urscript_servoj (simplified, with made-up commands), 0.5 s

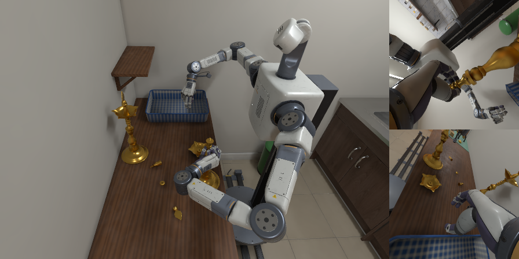R joints 71 86 -83 114 114 -55 -55, 419 -331 1002, 0 0 -100, 34 94 0, 54, tips 15 12 124, 24 81 126, 6 81 125, -10 40 66, -21 39 59. L joints 45 56 -67 100 -25 90 -10, 349 114 1050, -7 -100 1, 100 -7 -3, 17, tips 15 -30 124, 24 -63 125, 5 -61 125, -10 -43 56, -22 -41 51. Torso joints 768. Base. Camera 476 770 1721, -6 -76 -64, -100 5 4
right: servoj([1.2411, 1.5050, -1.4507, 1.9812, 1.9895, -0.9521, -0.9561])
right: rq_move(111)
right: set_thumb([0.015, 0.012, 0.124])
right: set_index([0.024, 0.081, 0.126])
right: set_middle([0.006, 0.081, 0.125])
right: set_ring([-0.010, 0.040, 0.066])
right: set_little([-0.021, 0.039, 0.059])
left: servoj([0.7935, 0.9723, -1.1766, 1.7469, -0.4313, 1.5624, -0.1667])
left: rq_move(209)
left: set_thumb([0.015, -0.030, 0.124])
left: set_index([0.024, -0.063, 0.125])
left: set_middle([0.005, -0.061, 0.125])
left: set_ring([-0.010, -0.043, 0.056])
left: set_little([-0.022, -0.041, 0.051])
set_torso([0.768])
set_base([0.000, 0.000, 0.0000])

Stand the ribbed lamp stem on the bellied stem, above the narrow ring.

right: servoj([1.2399, 1.5086, -1.4514, 1.9822, 1.9926, -0.9501, -0.9608])
right: rq_move(109)
right: set_thumb([0.015, 0.012, 0.125])
right: set_index([0.024, 0.082, 0.126])
left: servoj([0.8328, 0.9186, -1.1864, 1.7043, -0.4437, 1.6501, -0.1392])
left: rq_move(248)
left: set_thumb([0.013, -0.051, 0.116])
left: set_index([0.023, -0.054, 0.122])
left: set_middle([0.005, -0.048, 0.119])
left: set_little([-0.021, -0.041, 0.051])
set_base([0.000, 0.000, -0.0001])
